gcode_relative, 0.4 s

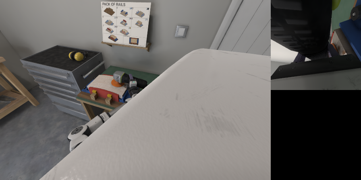R 681 -583 164, 77 -64 5, 11 5 -99, 61. Base. Head -52 42. Camera 222 -66 666, 46 -58 -67, -79 -62 0

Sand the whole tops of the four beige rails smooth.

G91 G1 X-19.3 Y-6.6 Z-5.3 A0.6 B-0.9 C-0.2 S50.8
